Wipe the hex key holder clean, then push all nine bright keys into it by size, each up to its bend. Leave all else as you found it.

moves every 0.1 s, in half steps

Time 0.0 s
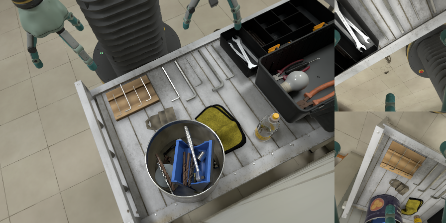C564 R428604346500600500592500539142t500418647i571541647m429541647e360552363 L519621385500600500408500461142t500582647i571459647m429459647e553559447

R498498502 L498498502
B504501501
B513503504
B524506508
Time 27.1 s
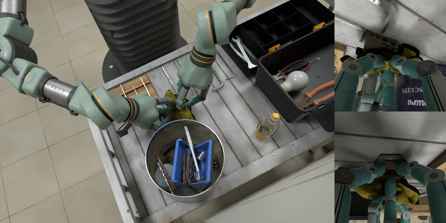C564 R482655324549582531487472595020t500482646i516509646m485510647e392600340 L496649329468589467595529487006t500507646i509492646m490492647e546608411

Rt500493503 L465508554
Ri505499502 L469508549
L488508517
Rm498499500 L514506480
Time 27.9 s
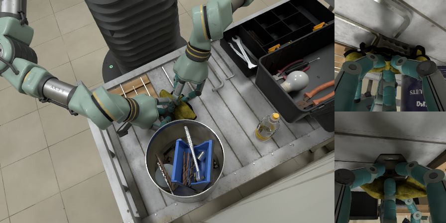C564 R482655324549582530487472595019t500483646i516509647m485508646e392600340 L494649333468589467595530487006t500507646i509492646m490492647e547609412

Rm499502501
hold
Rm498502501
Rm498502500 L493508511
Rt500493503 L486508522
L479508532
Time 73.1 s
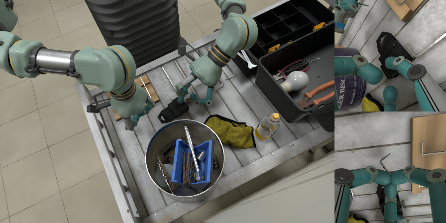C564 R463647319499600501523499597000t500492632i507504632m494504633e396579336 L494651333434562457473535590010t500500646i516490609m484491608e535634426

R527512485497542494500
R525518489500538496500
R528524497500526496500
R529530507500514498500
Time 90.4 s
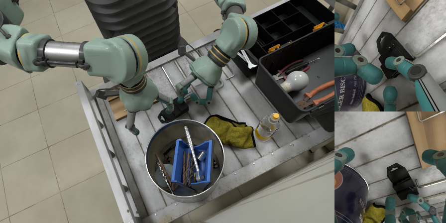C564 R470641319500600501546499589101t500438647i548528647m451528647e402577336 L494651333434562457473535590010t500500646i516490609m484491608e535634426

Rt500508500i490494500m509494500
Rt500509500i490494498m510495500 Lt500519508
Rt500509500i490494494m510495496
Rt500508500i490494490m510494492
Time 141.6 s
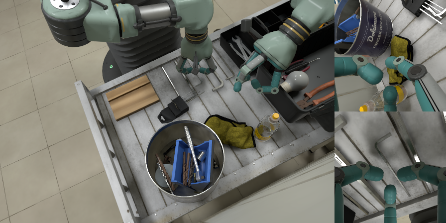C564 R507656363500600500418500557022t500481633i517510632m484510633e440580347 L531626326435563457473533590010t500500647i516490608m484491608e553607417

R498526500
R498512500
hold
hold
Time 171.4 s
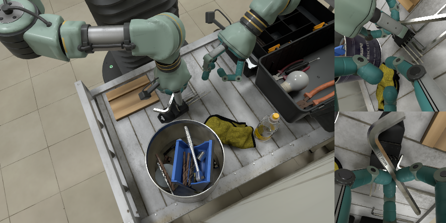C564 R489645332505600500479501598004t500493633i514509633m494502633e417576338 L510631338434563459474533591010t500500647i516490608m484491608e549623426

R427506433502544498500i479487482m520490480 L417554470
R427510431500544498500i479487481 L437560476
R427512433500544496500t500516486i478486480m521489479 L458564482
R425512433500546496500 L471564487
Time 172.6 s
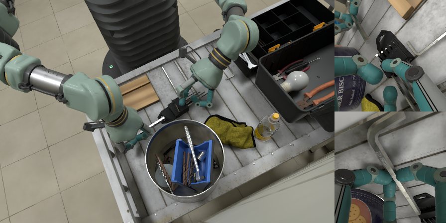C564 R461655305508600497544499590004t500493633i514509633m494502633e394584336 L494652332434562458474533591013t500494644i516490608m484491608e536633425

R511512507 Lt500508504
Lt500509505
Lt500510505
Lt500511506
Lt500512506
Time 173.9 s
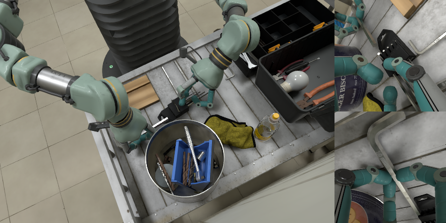C564 R463657305508600497545499590004t500493633i514509633m494502633e395586336 L495651331434562458474534590011t500497645i516490608m484491608e536633424

hold
R502500502 Lt500518508
R508504503498496502500
R515508507496494504500 Lt500519508
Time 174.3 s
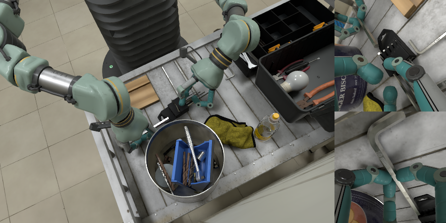C564 R464657305507600497544500590004t500493633i514509633m494502633e396586336 L495651331434562458474534590011t500498646i516490608m484491608e536633424

R519506510
R517502510 Lt500520508
R513500509
R507500507 Lt500520508
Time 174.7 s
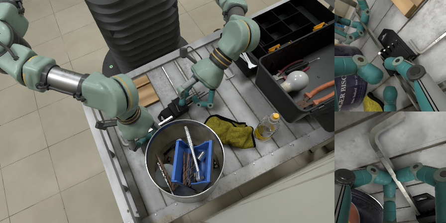C564 R466658307506600496542501591004t500493633i514509633m494502633e399586337 L495651331434562457474534590011t500499646i516490608m484491608e536633424

R502498504
Lt500520508
Lt500521509
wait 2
R502498504
R505496506
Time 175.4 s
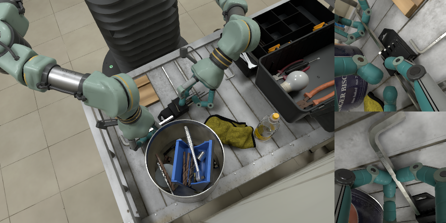C564 R467658307506600496542501591004t500493633i514509633m494502633e399586337 L495651331434562457474534590010t500499646i516490608m484491608e536632424

R507498505 Lt500521509
R507496505
R504498504 Lt500522509
R504498504 Lt500522508
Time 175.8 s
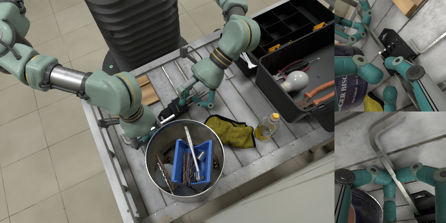C564 R468658308506600496542501591004t500493633i514509633m494502633e400586337 L495651331434562457474534590010t500499647i516490608m484491608e536632424

R504498504
R504498504
Lt500522509
hold
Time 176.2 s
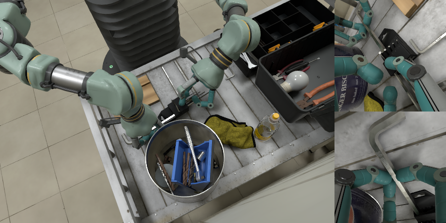C564 R468658308506600496542501591004t500493633i514509633m494502633e401586337 L495651331434562457474534590010t500499646i516490608m484491608e536632424

Lt500523509
R500496502
hold
R502496502
R507498505
R513498509
R522498516
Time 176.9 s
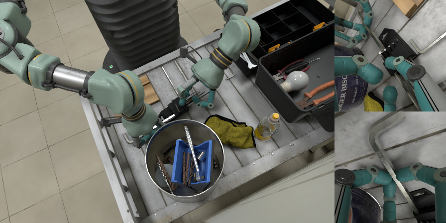C564 R469658309506600496542501591004t500493633i514509633m494502633e401586337 L495651331434562457474534590010t500500646i516490608m484491608e536632424

R528498519
R530498521
R530496521
R530496521
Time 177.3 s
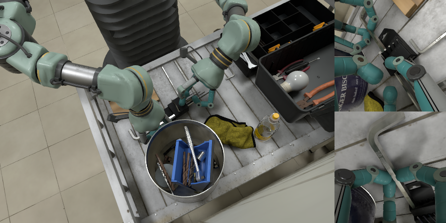C564 R474659312506600496542501591004t500493633i514509633m494502633e405587337 L495651331434562457474534590010t500500646i516490608m484491608e536632424

R526496517i478487481m520490479
Rt500509491i483490487m513494486
Rt500496498i494496495m499502496
Rt500488499i503501499m489508499 Lt500523508
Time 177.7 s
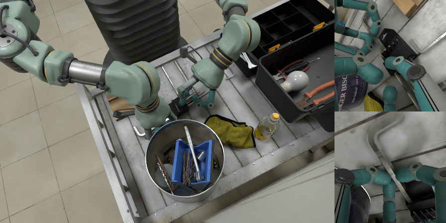C564 R477659314506600496542501591005t500492632i514508633m494501632e408587338 L495651331434562457474534590010t500500646i516490608m484491608e536632424

Rt500488501i504502500m488509501
Rt500489501i504503501m490509502
Rt500496500m495504501
Rt500499500i501501500m499501500
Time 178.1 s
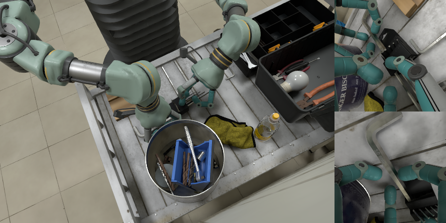C564 R478658314506600496542501591026t500479633i518510633m482511633e408587338 L495651331434562457474534590010t500500646i516490608m484491608e536632424

hold
R500494502
R498486500 Lt500522509
R492474499
R479466494502502500500
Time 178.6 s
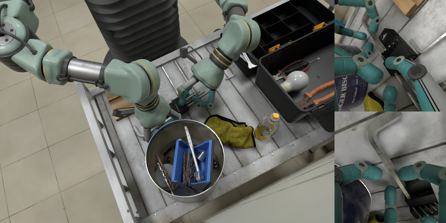C564 R477656314506600496542501591026t500479633i518511632m482511633e407586337 L495651331434562457474534590010t500500646i516490608m484491608e536632424

R456468486506504499500
R433472477510506499500
R417480470512508499500
R415484470512508499500 Lt500521508
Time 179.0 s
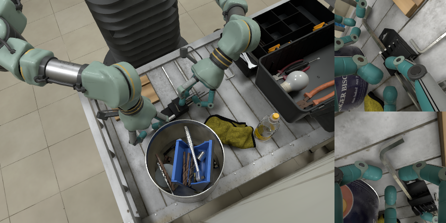C564 R467652310507600500545497589026t500479633i518511632m482511632e398583336 L495651331434562457474534590010t500500646i516490608m484491608e536632424

R429488477510508499500
R450490483
R473494491
hold
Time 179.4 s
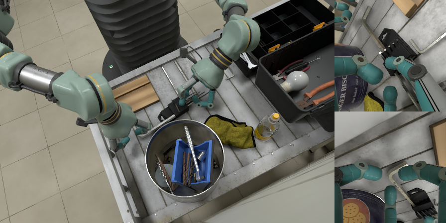C564 R457650307507600504548493587026t500479633i518511632m482511632e391581336 L495651331434562457474534590010t500500646i516490608m484491608e536632424

Lt500521509
hold
hold
Rt500503501i499500502m500499502
Rt500517506i499501510m500499510
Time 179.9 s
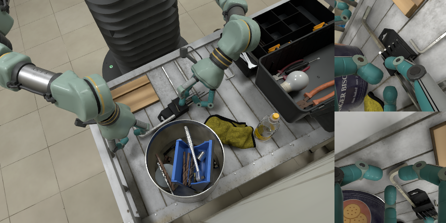C564 R457650307507600504548493587025t500481634i518511634m482510634e390581336 L495651331434562457474534590010t500500646i516490608m484491608e536632424

Rt500534506i499502518m499500518
Rt500545498i494501518m504497518
Rt500537491i494500512m504497512
hold
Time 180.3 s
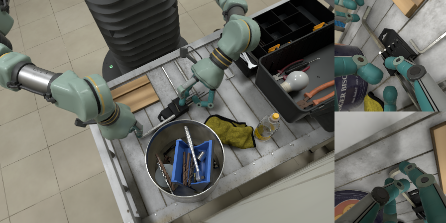C564 R457650307507600504548493587031t500528634i516514655m482510655e390581336 L495651331434562457474534590010t500500646i516490608m484491608e536632424

Rt500509494
Rt500501499i497498499m503498499
Rt500493505i493495492m507496492
Rt500479513i498495475m508496476
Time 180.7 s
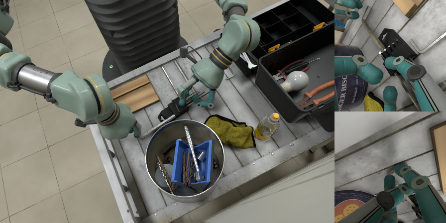C564 R457650307507600504548493587018t500528634i508509651m490505651e390581336 L495651331434562457474534590010t500500646i516490608m484491608e536632424

Rt500472514i502497460m500501460
Rt500476510i509502462m492506462
Rt500480509i503503476m492507474
Rt500488506i501503487m499504489
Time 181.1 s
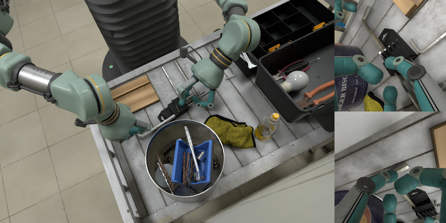C564 R457650307507600504548493587008t500503646i514507611m485508610e390581336 L495651331434562457474534590010t500500646i516490608m484491608e536632424

Rt500496502i503502497m498502497
Lt500521508
R500504502 L499522508
R500516502502500500500t500499500 L497526508506500495500
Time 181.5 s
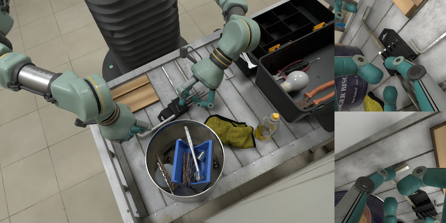C564 R457650307507600504548493587009t500501647i516509609m484509608e390582336 L495651331434562457474534590010t500499646i516490608m484491608e536632424

R502526504 L497530508507500493500
R502532504 L499534508509500491500
R504526504500502498500 L499536506509500491500
R506516503 Lt500523510
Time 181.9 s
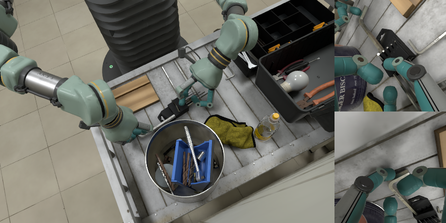C564 R457655307508600505549492587009t500500647i516509609m484510608e391585336 L495651331436565459475534591011t500497644i516490608m484491608e536632423

R511506507501504494500 L501534506t500524510
R519500512505504491500
R528498517507506487500 Lt500526511
R537498524506508483500
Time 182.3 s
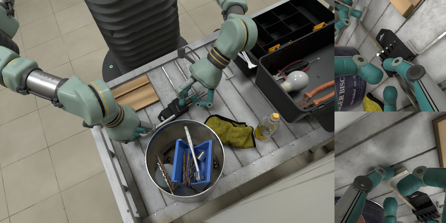C564 R460656309513599507551487585011t500498648i516509609m484510608e391587337 L495652332437565459476533591012t500497644i516490608m484491608e536631423

R543500530506510481500 Lt500527511
R545500530508510481500t500504498
R545500530508510481500 Lt500528511
R547500529508510481500t500505497 Lt500529511
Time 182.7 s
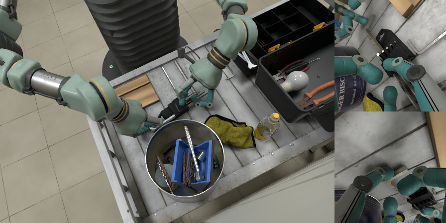C564 R467656314525596510554478581011t500498648i516509609m484510608e390591338 L495652331437565459476533591012t500497644i516490608m484491608e536631423

R541500526506508481500
R532500521505506485500t500505497 Lt500530512
R516500515t500504498
R499498510500500500500
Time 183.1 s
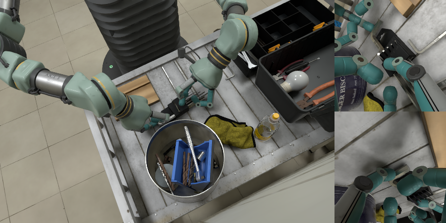C564 R472656317532594511555472579009t500500646i516509609m484510608e390594339 L495651331437565459475534591011t500498645i516490608m484491608e536631423

R485498512 Lt500531511
R478498522
R482500524t500501500
R494500521502500498500t500498501
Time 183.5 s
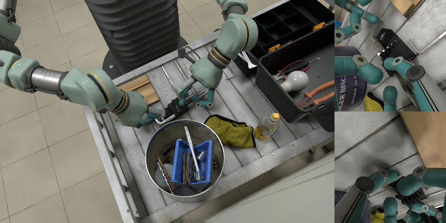C564 R469656321531594511555473579011t500503645i516509609m484510608e386594339 L495651331437565459475534591011t500498645i516490608m484491608e536631423

R508498515504502496500 Lt500531511
R520498514505504491500t500498501
R528496519505506487500t500499501 Lt500532511
R539496524505508485500
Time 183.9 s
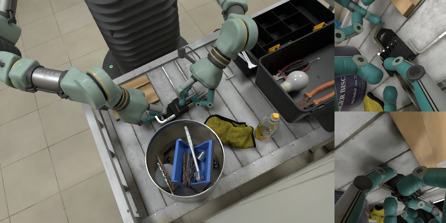C564 R471655323536593512556468577012t500496649i516509609m484510608e385596340 L495651331437565459475534591011t500498645i516490608m484491608e536631423

R543494526506508483500
R549498529507506485500t500506497
R549498527505502487500t500507497 Lt500533511
R545496524t500514494
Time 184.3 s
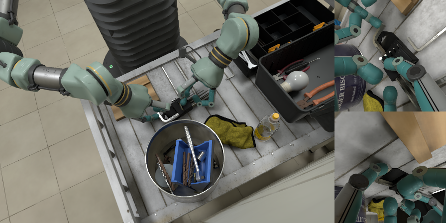C564 R475653325542590512558463573018t500487652i516509609m484510608e384598340 L496651332437566459475534591011t500498645i516490608m484491608e537631423

R538490514t500517493
R535484509t500519492 Lt500534512
R519480492t500512494
R509476485t500501500
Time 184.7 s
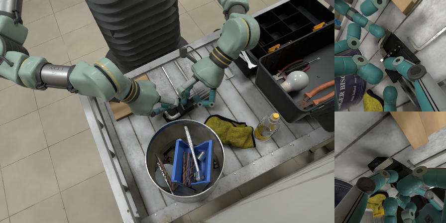C564 R481651326544589513556462574013t500506644i516509609m484510608e388598340 L496651331437565458475534591010t500499645i516490608m484491608e537631423

R506480483t500496502
R507486487
R501492488t500496501
R489496487
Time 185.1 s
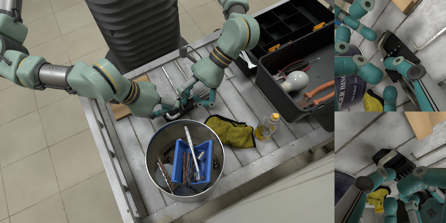C564 R482649324544589513556461574009t500500646i516509609m484510608e390596339 L496651331437565458475534591010t500499645i516490608m484491608e537631423

R486506485
R492520485
R505526491
R510518499
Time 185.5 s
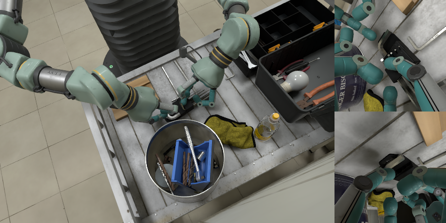C564 R481652322544589513556461574009t500500646i516509609m484510608e389597340 L496651331437566458475534591010t500499645i516490608m484491608e537631423

R512508503
R511500505
R511500505
hold
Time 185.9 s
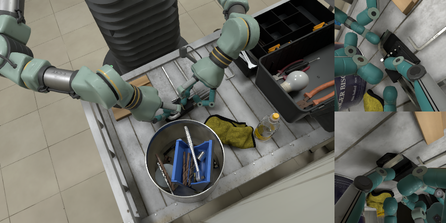C564 R483652323544589513556461573009t500500646i516509609m484510608e391598340 L496651331437566458475534591010t500499645i516490608m484491608e537631423

Lt500534511
hold
hold
hold
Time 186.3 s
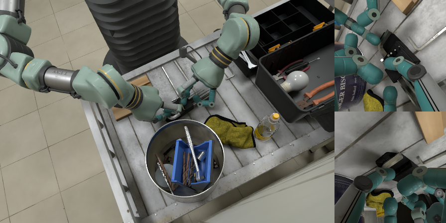C564 R483652323544589513556461574009t500500646i516509609m484510608e391598340 L496651331437566458475534591010t500499645i516490608m484491608e537631423

hold
R498500498
hold
Lt500535512
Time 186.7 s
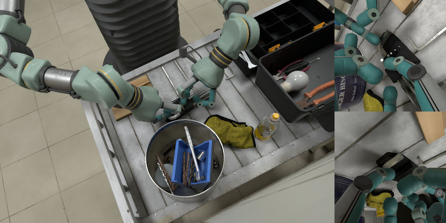C564 R483652323544589513556461574009t500500646i516509609m484510608e391598340 L496651331437566458475534591011t500499645i516490608m484491608e537631423

hold
hold
Lt500534511
hold
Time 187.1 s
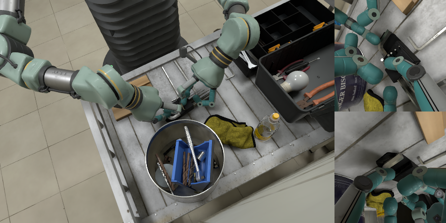C564 R483652323544589513556461573009t500500646i516509609m484510608e391598340 L496651331437566458475534591010t500499646i516490608m484491608e537631423

R498500498
R494496497 Lt500533511
R487492495500502504500
R480484498499504512500
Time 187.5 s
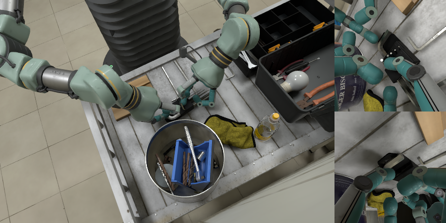C564 R482652322543589513557462573009t500500646i516509609m484510608e391598340 L496651332437566458475534591011t500498645i516490608m484491608e537631423

R474480503496508521500 Lt500533511
R471474511495512529500
R469470515493514535500
R470468517494514539500
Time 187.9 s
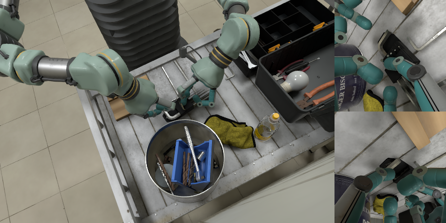C564 R476647324528596507567475570009t500500646i516509609m484510608e391591338 L496651332437566459475534591011t500498645i516490608m484491608e537631423

R470470517492514539500
R472470517492514539500
R473474515493514535500
R479478512495512527500
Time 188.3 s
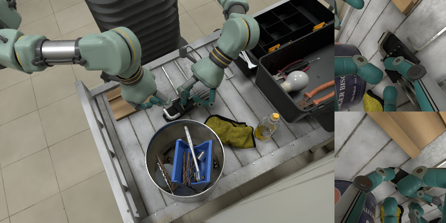C564 R471643327506600501576495564009t500500646i516509609m484510608e397581336 L496651331437566459475534591011t500498645i516490608m484491608e537631423

R487486507498508518500
R492492503
hold
hold
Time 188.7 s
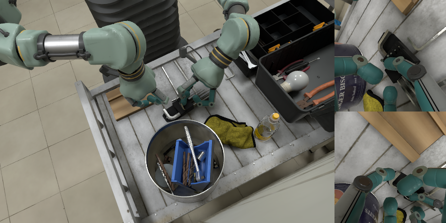C564 R469641327500600500578499563009t500500646i516509609m484510608e399578335 L496651331437566459475534591011t500498645i516490608m484491608e537631423

hold
Lt500534512
hold
hold
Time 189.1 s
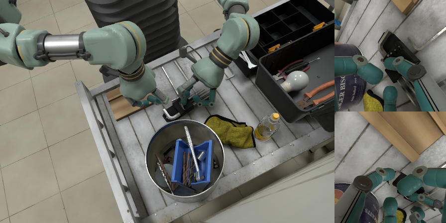C564 R469641327500600500578499563009t500500646i516509609m484510608e399578335 L496651331437566458475534591011t500499645i516490608m484491608e537631423

hold
Lt500534511
hold
hold
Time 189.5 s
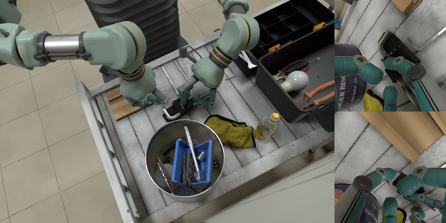C564 R469641327500600500578499563009t500500646i516509609m484510608e399578335 L496651331437566458475534591011t500499645i516490608m484491608e537631423

hold
hold
hold
hold
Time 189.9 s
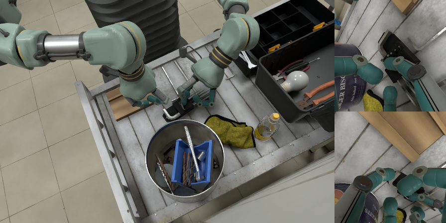C564 R469641327500600500578499563009t500500646i516509609m484510608e399578335 L496651331437566458475534591011t500499645i516490608m484491608e537631423

hold
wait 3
L494516505
L498498504
L501492508504500500500
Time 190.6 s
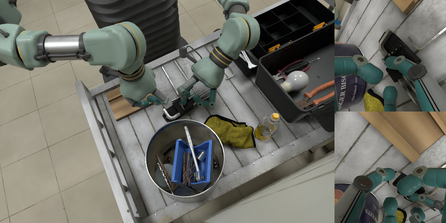C564 R469641327500600501578499563009t500500646i516509609m484510608e399578336 L496650331437566459475533591011t500503647i516490608m484491608e537630423

L503494512502500502500t500529509
L510500517500498504500t500527507
L514506519499496506500t500521505
L514514519t500517504
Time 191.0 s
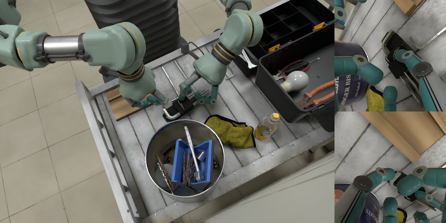C564 R469641327501600500578499562009t500500646i516509609m484510608e399578335 L497648332436564458473533590021t500518654i516490608m484491608e538631425

L510524515500498504500t500513503
L505532512t500510502
L503536510t500508502
L500538504t500508502
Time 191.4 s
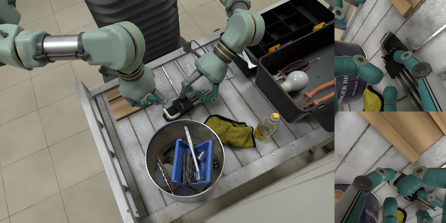C564 R469641327501600500578499563009t500500646i516509609m484510608e399578335 L497649334434561457472533590019t500514652i516490608m484491608e538633427

L496538500t500507503
L493536495t500506503
L489534491t500506503
L489532489t500506503
